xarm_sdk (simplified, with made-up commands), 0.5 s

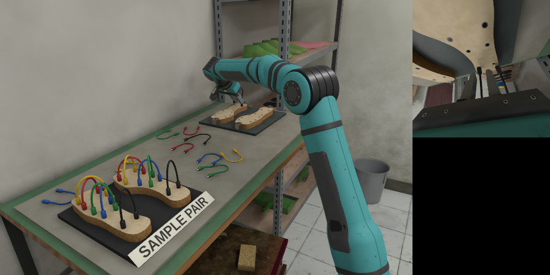R 757 -529 74, -12 -63 -76, 98 -17 -1, 22. Camera 47 670 490, 56 -73 -39, -81 -58 -6
arm.set_servo_cartesian([757.3, -528.9, 74.3, -178.9, 40.1, 80.7])
arm.set_gripper_position(170)

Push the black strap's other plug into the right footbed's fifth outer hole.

arm.set_servo_cartesian([789.0, -530.7, 83.7, -171.6, 30.3, 95.6])
